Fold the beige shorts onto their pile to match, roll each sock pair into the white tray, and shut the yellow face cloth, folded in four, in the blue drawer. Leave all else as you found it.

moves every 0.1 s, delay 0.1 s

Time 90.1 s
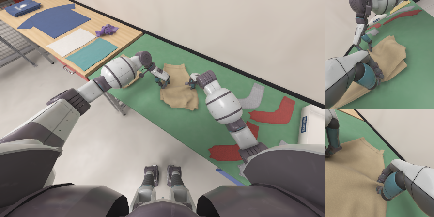C563 R557672385500600501505499600002t522552649i530574653m506576654e609637258 L500668387500600500400500509000t514445650i531435654m506432654e399606311 E500563

R501493499t503522491i500481493 L500489501
R501486500 L500482501
R501479501 L500479500
R500477500t503524490m501490496 L500477499
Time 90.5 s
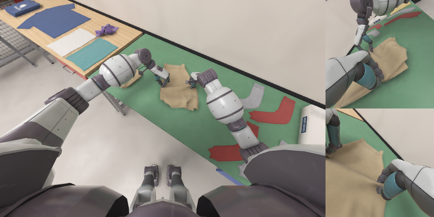C563 R557668384500600500505500600002t522552650i531574654m506575654e610637258 L500663387500600500400500509000t514445650i531435654m506433654e398605311 E500563

R500476499i499480493 L500475499
R500475500i499480492 L500473500
R500472501m500489495 L499472500e494487506
R501472500t503525489i498479491 L499472500e494487507
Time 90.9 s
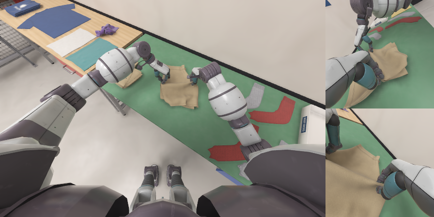C563 R557657385500600501505499600002t523552651i531574654m506575654e611635261 L500652387500600500400500509000t514445650i531435654m506433654e396601313 E500563

R500471500 L499471501e495487506
R500471500 L499471500
R500469501 L499468501
R501470500 L499470500
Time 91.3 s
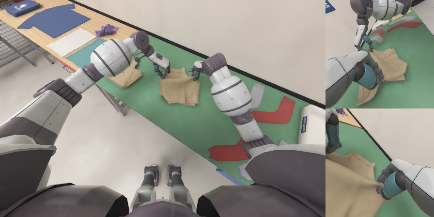C563 R557645385500600501505499600002t522552651i531574654m505574654e612633266 L499640387500600501400500509000t514445650i531435654m506433654e394596316 E500563

R500470501 L500472499
R500470501 L499471501
R500470501 L499472501500499500500
R500471500 L498473501500498500500
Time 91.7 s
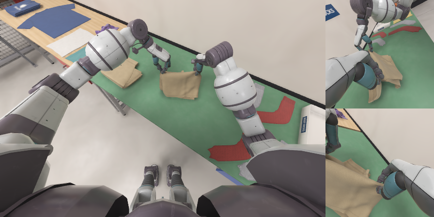C563 R557633385500600500505500600002t522552651i531574654m505574654e612630272 L499628387500600500400500509000t514444650i531435654m506433654e393592318 E500563

R500470501500499500500 L497473502500497500500
R499472503499498500500 L496474504499496500500
R498472505499498500500 L495475506499496500500
R496473507500498500500 L494474508500496500500e495485506
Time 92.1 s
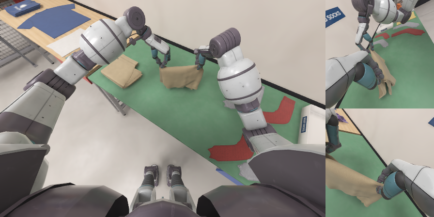C563 R557620386500600500504500600002t522552651i531574654m505574654e612627279 L498616388500600500400500504000t514444650i531435654m506433654e391587320 E500563

R495473508500498500500 L493475508500496500500
R493474509500497500500e497487523 L492476508500496500500
R493474511e496485523 L492477510500496500500
R492476512500498500500 L491478511500496500500
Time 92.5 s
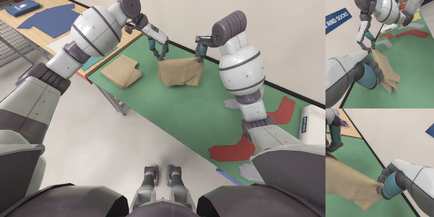C563 R555609389500600500500500600002t523552651i531574654m505574654e611622287 L495606391501600500400501498000t514444650i531435654m506433654e390582321 E500563

R491477513500498500500 L491480512500496501500
R490479513500498500500 L490482512500496501500
R490480514500498500500 L490482513500497500500
R490480514500498500500 L490482513500497500500
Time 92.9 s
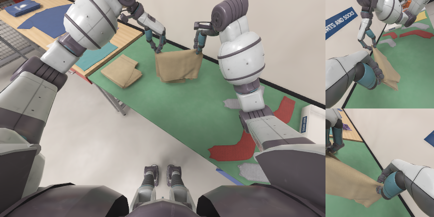C563 R551600395500600500498500600002t523552651i531574654m505574654e607617297 L491598397500600500400500492000t514444650i531435654m506433654e389577323 E500563

R490481514500498500500 L490484512500497500500
R490483514500498500500 L490486511500497500500
R490484514500498500500 L491487511500497500500
R491485513 L491488511500497500500
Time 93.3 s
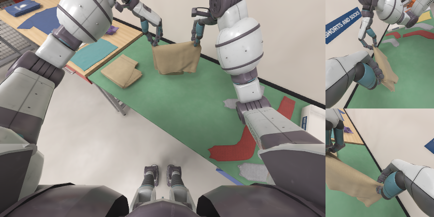C563 R546593401500600500495500600002t523552651i531574654m505574654e603611306 L487591402500600500401500488000t514444650i531435654m506433654e389573325 E500563

R491487512501499500500 L492489511500497500500
R492489511501498500500 L492490510
R493490509 L493492509501498501500
R495492507 L495494506501498501500
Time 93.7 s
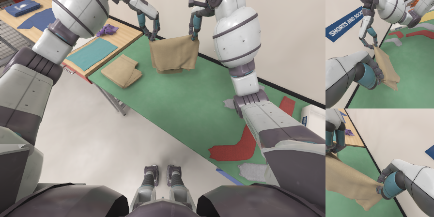C563 R543588406501600500492500600002t523552651i531574654m505574654e599607312 L484587406501600500401501485000t514444650i531435654m506433654e389571326 E500563

R497496503
hold
L500500500500500500500
hold
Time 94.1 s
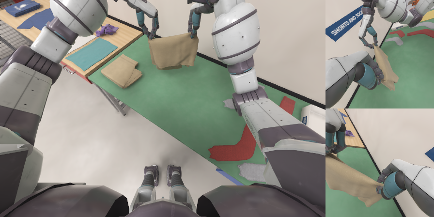C563 R542586407500600500492500600002t523552651i531574654m505574654e598606314 L483586407500600500401500483000t514444650i531435654m506433654e389570326 E500563

hold
hold
hold
hold
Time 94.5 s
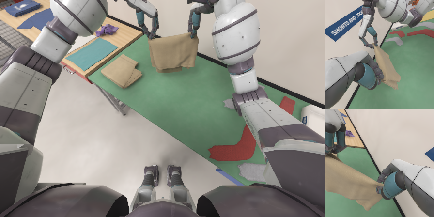C563 R542586407500600500492500600002t523552651i531574654m505574654e598606314 L483586407500600500401500483000t514444650i531435654m506433654e389570326 E500563

hold
hold
hold
hold
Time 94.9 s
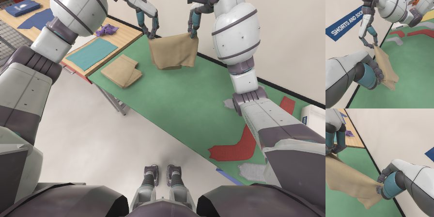C563 R542586407500600500492500600002t523552651i531574654m505574654e598606314 L483586407500600500401500483000t514444650i531435654m506433654e389570326 E500563

hold
hold
hold
hold
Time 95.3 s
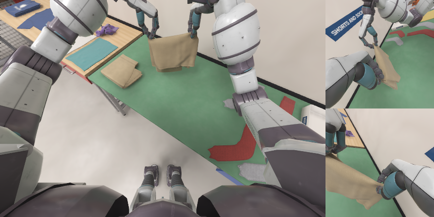C563 R542586407500600500492500600002t523552651i531574654m505574654e598606314 L483586407500600500401500483000t514444650i531435654m506433654e389570326 E500563

hold
hold
hold
hold
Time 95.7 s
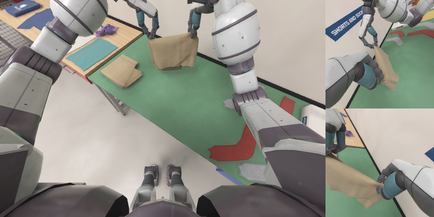C563 R542586407500600500492500600002t523552651i531574654m505574654e598606314 L483586407500600500401500483000t514444650i531435654m506433654e389570326 E500563

hold
hold
hold
hold
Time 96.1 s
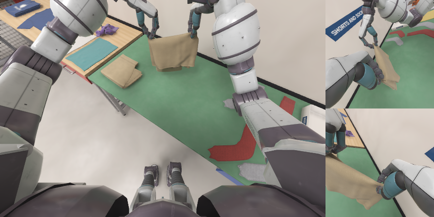C563 R542586407500600500492500600002t523552651i531574654m505574654e598606314 L483586407500600500401500483000t514444650i531435654m506433654e389570326 E500563

hold
hold
B500502499
B500504499
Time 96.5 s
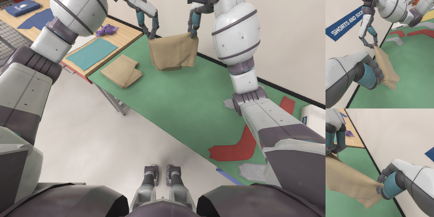C563 R542586407500600500492500600002t523552651i531574654m505574654e598606314 L483586407500600500401500483000t514444650i531435654m506433654e389570326 E500563

B501505498
B501507497
B501509496
B501511495
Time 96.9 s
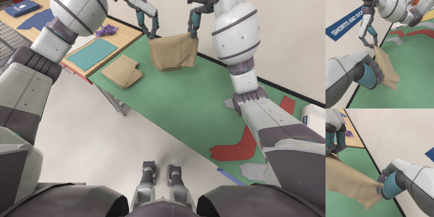C563 R542586407500600500492500600002t523552651i531574654m505574654e598606314 L483586407500600500401500483000t514444650i531435654m506433654e390570326 E500563

B502512495
R500499500 B502514494
B502516493
B502518492
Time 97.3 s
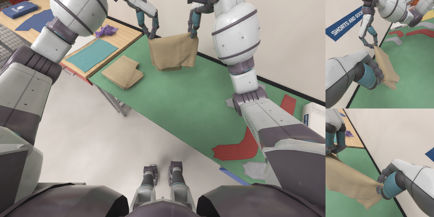C563 R542586407500600500492500600002t523552651i531574654m505574654e598606314 L483586407500600500401500483000t514444650i531435654m506433654e390570326 E500563

B503520492
B503521492
B503523491
B503524490
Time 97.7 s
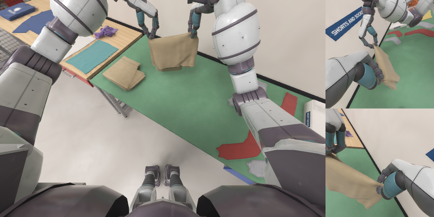C563 R542586407500600500492500600002t523552651i531574654m505574654e599606314 L483586407500600500401500483000t514444650i531435654m506433654e390570326 E500563

B504526489
B504527488
B504529488
B504530487
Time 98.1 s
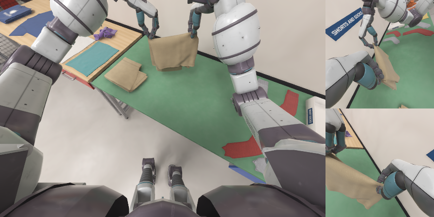C563 R542586407500600500492500600002t522552651i531574654m505574654e599606314 L483586407500600500401500483000t514444650i531435654m506433654e390570326 E500563

B504531487
B504532486
B504534486
B505535485
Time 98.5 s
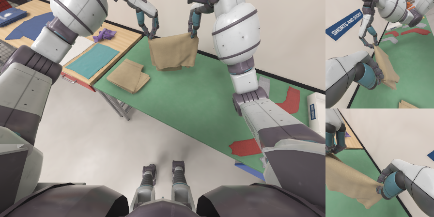C563 R542586407500600500492500600002t522552651i531574654m505574654e599606314 L483586407500600500401500483000t514444650i531435654m506433654e390570326 E500563

B505536485
B505537485
B505538485
B506538484
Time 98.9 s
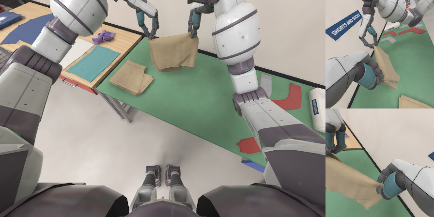C563 R542586407500600500492500600002t522552651i531574654m505574654e599606314 L483586407500600500401500483000t514444650i531435654m506433654e391570325 E500563

B506539483
B506540483
L500500500 B505541483
B506541483
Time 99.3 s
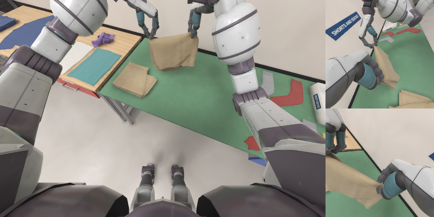C563 R542586407500600500492500600002t522552651i531574654m505574654e599606314 L483586407500600500401500483000t514444650i531435654m506433654e391570325 E500563

B506542482
B506542482
B506542482
B506542482
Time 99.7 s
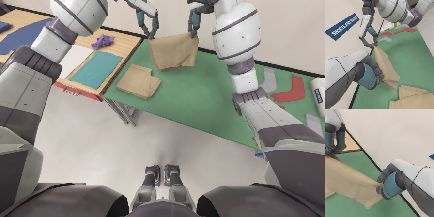C563 R542586407500600500492500600002t522552651i531574654m505574654e599606314 L483586407500600500401500483000t514444650i531435654m506432654e391570325 E500563

B506543482
B506543482
B506543482
B506543482
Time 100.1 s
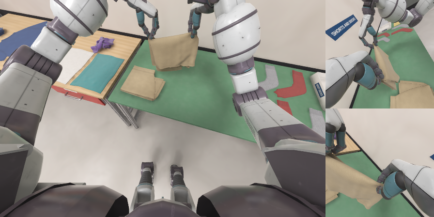C563 R542586407500600500492500600002t522552651i531574654m505574654e599606314 L483586407500600500401500483000t514444650i531435654m506432654e391570325 E500563

B506542482
Rm501489496 B506542483
B506542483
B506542483
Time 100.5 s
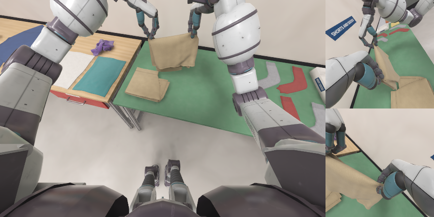C563 R542586407500600500492500600001t522552651i531574654m505574654e599606314 L483586407500600500401500483000t514444650i531435654m506432654e391570325 E500563

Rm501489495 B505541482
B505540483
B506540483
B506539484
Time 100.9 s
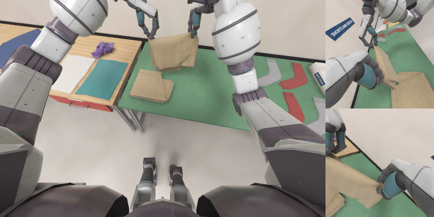C563 R542586407500600500492500600001t522552651i531574654m505574654e600606314 L483586407500600500401500483000t514444650i531435654m506432654e391570325 E500563

B505538484
B505537484
B505537484
B505536485
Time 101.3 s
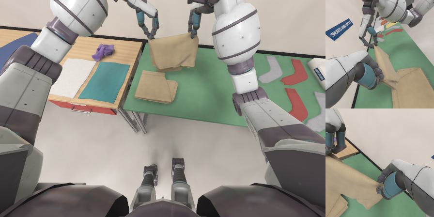C563 R542586407500600500492500600001t522552651i531574654m505574654e599606314 L483586407500600500401500483000t514444650i531435654m506432654e391570325 E500563

B505535486
B505533486
B504532486
B504531487
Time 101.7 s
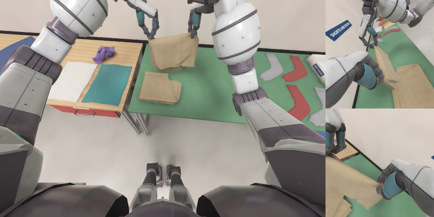C563 R542586407500600500492500600001t522552651i531574654m505574654e599606314 L483586407500600500401500483000t514444650i531435654m506432654e391570325 E500563

B504530488
B504528488
B503526489
B503525490
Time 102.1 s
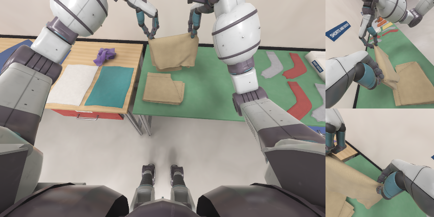C563 R542586407500600500492500600001t522552651i531574654m505574654e599606314 L483586407500600500401500483000t514444650i531435654m506432654e391570326 E500563

B503524490
B503523490
B503521491
B503519492
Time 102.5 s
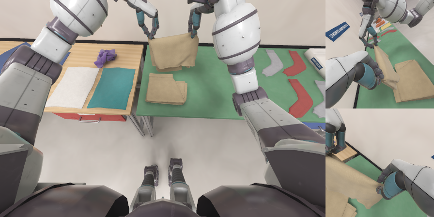C563 R542586407500600500492500600001t522552651i531574654m505574654e599606314 L483586407500600500401500483000t514444650i531435654m506432654e390570326 E500563

B502517493
B502515494
B502514494
B502512495
